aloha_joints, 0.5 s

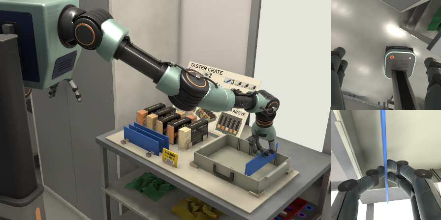R joints 6 58 48 71 -61 -107, 414 -714 115, 28 -2 -96, 37 92 9, 0, tips 0 -8 144, 12 7 146, -12 7 146. L joints 22 -4 88 -4 -110 90, 523 214 161, -1 0 -100, 0 -100 0, 126, tips 0 75 145, 12 -74 147, -12 -74 147. Torso joints 904. Base. Camera -911 -841 843, 86 33 -40, 36 -93 1
[0.378, -0.064, 1.538, -0.067, -1.922, 1.573, 1.00, 0.000, 0.075, 0.145, 0.012, -0.074, 0.147, -0.012, -0.074, 0.147, 0.113, 1.017, 0.845, 1.231, -1.067, -1.864, 0.00, 0.000, -0.008, 0.144, 0.012, 0.007, 0.146, -0.012, 0.007, 0.146, 0.904, 0.000, 0.000, 0.000]

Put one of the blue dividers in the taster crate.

[0.377, -0.064, 1.540, -0.067, -1.922, 1.573, 1.00, 0.000, 0.075, 0.145, 0.012, -0.074, 0.147, -0.012, -0.074, 0.147, 0.221, 0.932, 0.679, 1.165, -1.030, -1.977, 0.00, 0.000, 0.015, 0.131, 0.012, -0.012, 0.136, -0.012, -0.014, 0.135, 0.904, 0.000, 0.000, 0.000]
